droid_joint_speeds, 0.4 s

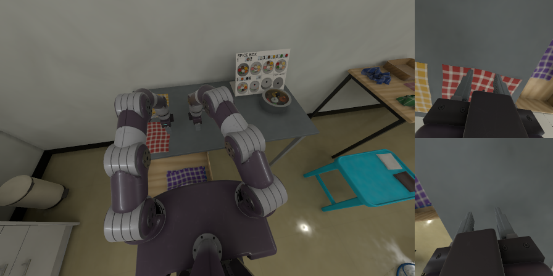R joints -16 56 14 64 0 45 -74, 556 -42 870, 1 1 -100, 100 0 1, 49. L joints -6 59 6 73 0 43 -84, 562 137 870, 0 0 -100, -100 0 0, 47. Torso joints 725. Base. Head -10 58. Camera 12 -12 1586, 52 -9 -85, -17 -99 0

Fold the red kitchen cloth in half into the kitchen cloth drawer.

[-0.01, 0.01, -0.01, -0.01, -0.01, 0.01, 0.02, 0.48, 0.01, 0.00, 0.00, 0.00, 0.01, 0.00, -0.02, 0.50, 0.000, 0.000, 0.125, -0.004, 0.00, 0.00]
